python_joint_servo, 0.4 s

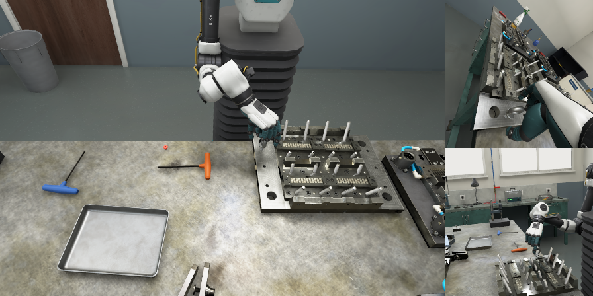R joints 12 1 105 -144 86 126, 446 -25 72, 15 8 -99, 49 86 14, 43, tips 15 7 125, 15 87 126, 6 43 74, -9 40 66, -21 39 59. Torso joints 391. Camera 1022 -208 686, -66 6 -75, 5 100 5
arm.servo_j([0.214, 0.017, 1.825, -2.509, 1.506, 2.195])
arm.gripper.move(0.043)
arm.move_thumb(0.015, 0.007, 0.125)
arm.move_index(0.015, 0.087, 0.126)
arm.move_middle(0.006, 0.043, 0.074)
arm.move_ring(-0.009, 0.040, 0.066)
arm.move_little(-0.021, 0.039, 0.059)
torso.move(0.391)

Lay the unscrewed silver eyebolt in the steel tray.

arm.servo_j([0.332, 0.101, 1.677, -2.411, 1.573, 2.135])
arm.move_ring(-0.010, 0.040, 0.066)
arm.move_little(-0.022, 0.039, 0.059)
